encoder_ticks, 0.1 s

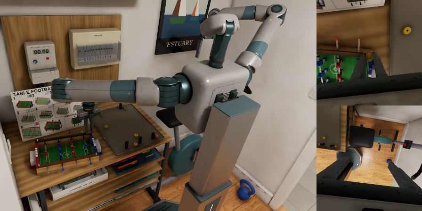R joints -15 130 22 117 127 -75 35, 462 -387 1376, 0 0 -100, 0 -100 0, 128. L joints 79 54 -115 96 78 -57 -130, 559 383 918, 0 0 -100, 5 -100 0, 23. Torso joints 916. Base. Camera -569 806 1903, 65 -54 -53, -57 -81 14
1882,3533,2297,3379,3490,1189,2450,128,2946,2659,744,3138,2939,1394,567,23,916,0,0,2048

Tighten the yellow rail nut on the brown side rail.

1883,3532,2296,3380,3489,1189,2450,128,2948,2658,742,3140,2939,1391,537,0,916,0,0,2048
